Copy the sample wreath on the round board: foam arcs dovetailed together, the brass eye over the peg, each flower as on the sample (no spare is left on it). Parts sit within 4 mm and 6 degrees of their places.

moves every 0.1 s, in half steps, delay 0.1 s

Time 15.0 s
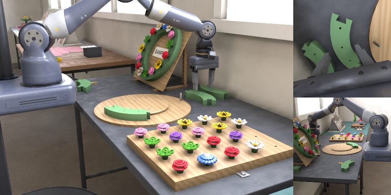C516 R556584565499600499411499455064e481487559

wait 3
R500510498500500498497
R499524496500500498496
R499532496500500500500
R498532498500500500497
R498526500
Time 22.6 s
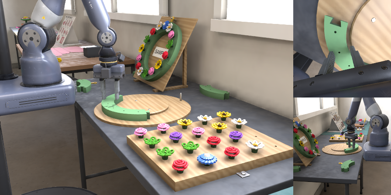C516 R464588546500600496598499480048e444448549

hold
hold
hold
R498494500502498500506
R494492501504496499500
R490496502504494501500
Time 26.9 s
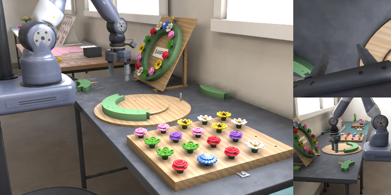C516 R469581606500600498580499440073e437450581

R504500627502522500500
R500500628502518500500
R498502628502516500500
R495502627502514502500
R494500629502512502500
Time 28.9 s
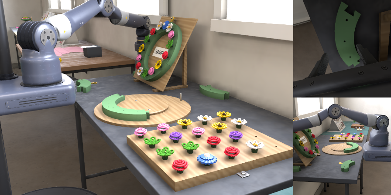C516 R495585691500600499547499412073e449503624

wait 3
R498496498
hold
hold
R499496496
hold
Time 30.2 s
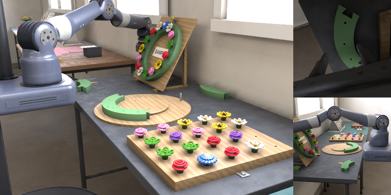C516 R497586691500600499541499409073e450506624

R502532498
R502522498500502500473
R500512498
hold
hold
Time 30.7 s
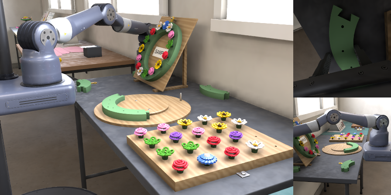C516 R498593691500600499539499408050e451512625

hold
hold
hold
hold
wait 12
R500474498
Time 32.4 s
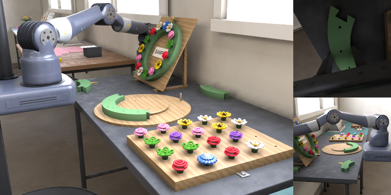C516 R498593691500600499539499408046e451512625

R498450498
R485434496
R464436492500502500500
R431456486500504500500
R401480478500506500500
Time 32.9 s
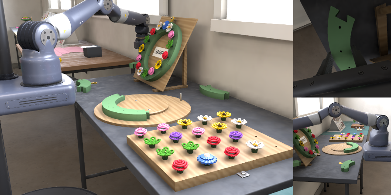C516 R493580690500600499538499407046e449500623

R385494471500506500500
R386496463500506500500
R393498445500506500500
R406498425500508502500
R429498403500506502500
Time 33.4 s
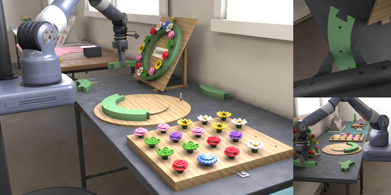C516 R464579680501600500532499405046e434476618

R452498386498506500500
R475498378498506500500
R489500374
R497500375500504502500
R499498374
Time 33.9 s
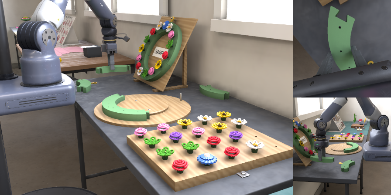C516 R455579649500600500528500404046e428458603

R501498374498504500500
R503498376498504500500
R511498376498504500500
R524498380498504500500
R541500385498504500500
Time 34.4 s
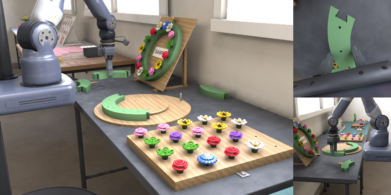C516 R457579616500600500524500403046e429448586

R557500393500504498500
R571500403500504498500
R580498413498504500500
R581500427498504500500
R572500445
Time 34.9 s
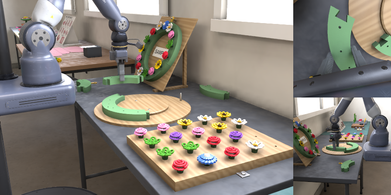C516 R476579588499600500520501402046e439447570

R554500460498502498500
R536498476
R520498486
hold
R500500500
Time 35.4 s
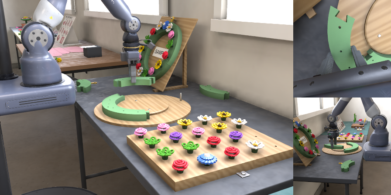C516 R484579582499600500519500402046e443449567

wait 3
R500500500
hold
R500500500
hold
hold
R505500481
R512502461
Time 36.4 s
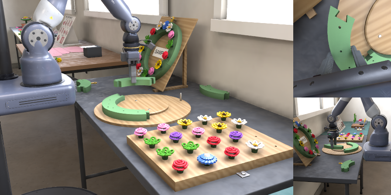C516 R485579583500600499519499402046e444449567

R516506449
R518508448
R512510461
R505514479
R501516492
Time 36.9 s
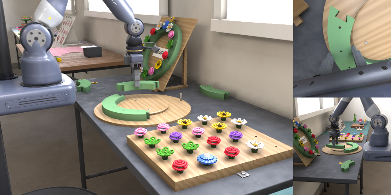C516 R488581572500600500519500402046e447450562

R499518496
R500516498
R500514500
R500508500
hold
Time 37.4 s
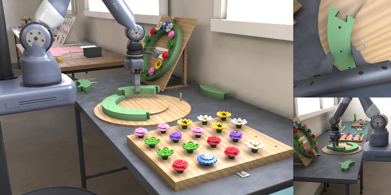C516 R489586571500600499519500402046e451453562

hold
R500510500
R500520500
R500524500
R500520500500500500512
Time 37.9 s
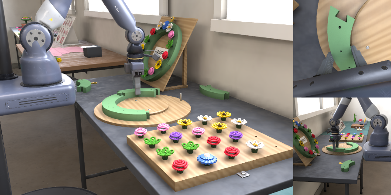C516 R489589571500600499519500402046e453454563

R500512500
hold
hold
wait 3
R500478498500500500506
R496456501
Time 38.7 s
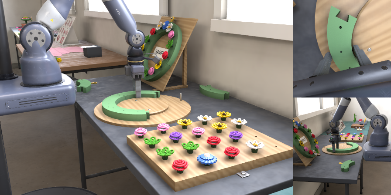C516 R489591571499600499519499402058e455456564

R486450511500508500500
R472458525500518500500
R451476545500530500500
R430492563500542500500
R417498573500550500500
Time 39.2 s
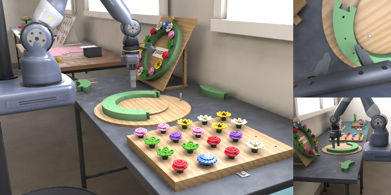C516 R483581576500600499506499400064e444449565

R416498575502552500500
R412500578502554500500
R412500580502556500500
R412500580502556502500
R412500580502554502500
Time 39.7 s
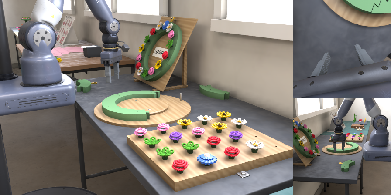C516 R458581599501600499454499411064e430446578

R412500580502554502500
R414500580502554502500
R418500577502552502500
R423500572500548502500
R435502558500542502500
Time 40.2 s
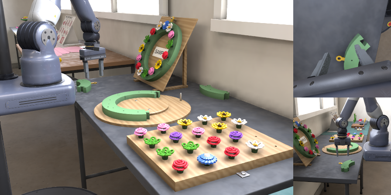C516 R437581618500600499420500440064e420446587

R449506545502532500500
R467512532502522500500
R483516517502512502500
R493512505
R498504500
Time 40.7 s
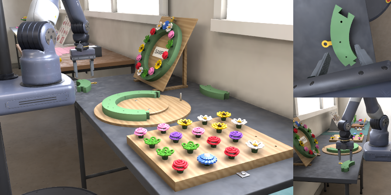C516 R425584629500600499407500463064e414449595

R500498498500500500500
R502498498
hold
hold
hold
hold
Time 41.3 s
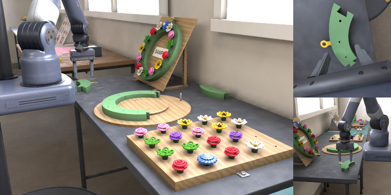C516 R424584629500600499407500464064e414449595

hold
R502498500
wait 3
R501512496
R503524495500498500500
R504532497
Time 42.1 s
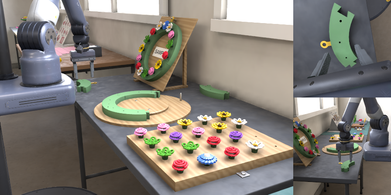C516 R425586629500600499407500464064e414450596

R502532498
R502528498
R502520498500500500482
R500510498
R500502500
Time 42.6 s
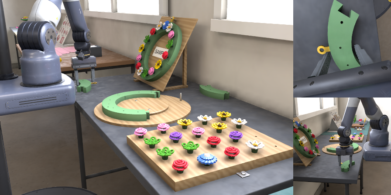C516 R425593629500600499407500463059e417455603

hold
R500500498502500500494
hold
hold
hold
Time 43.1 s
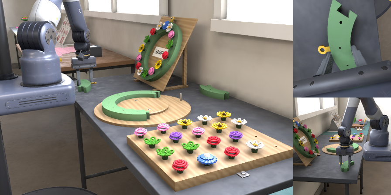C516 R425594629500600500407500463046e417455603

R502500498500500500490
hold
hold
R500500498500500500504
hold
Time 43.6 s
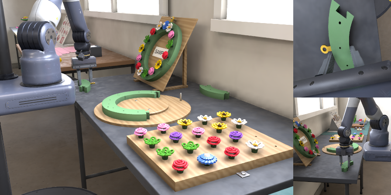C516 R425594629500600499407500463041e417455603

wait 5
R502498498500500500497
R502498498500500500509
R500498498500500500490
hold
hold
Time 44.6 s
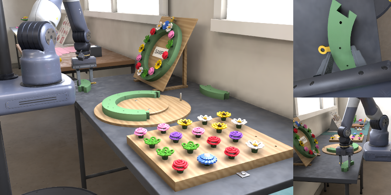C516 R425594629500600499407500463045e417455603

hold
R500500500502500500504
hold
hold
R502498498
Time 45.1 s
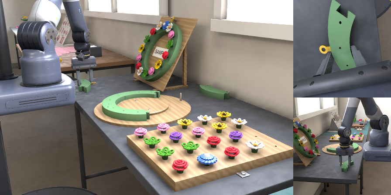C516 R425594629500600500407500463046e417455603

hold
R500498498500500500497
R500498498500500500509
hold
R500500498500500500490
R500500498
hold
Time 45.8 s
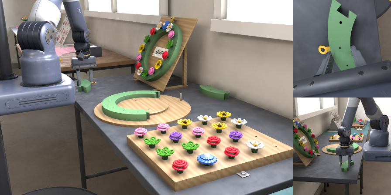C516 R425594629500600500407500463044e417455603

R502498498500500500503
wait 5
R500500498500500500497
R500500498500500500509
hold
R500500498500500502490
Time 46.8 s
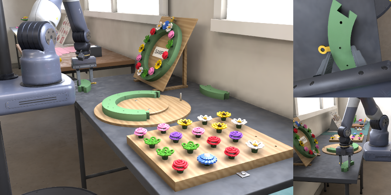C516 R425593629500600499407500463046e417455603

hold
R500500498500500500510
hold
R500500498500500500503
hold
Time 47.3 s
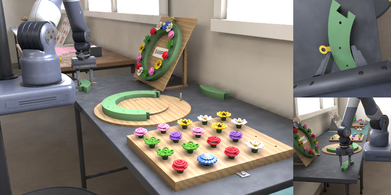C516 R425594629500600499407500463052e417455603

hold
hold
hold
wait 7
R500474500
R504448497
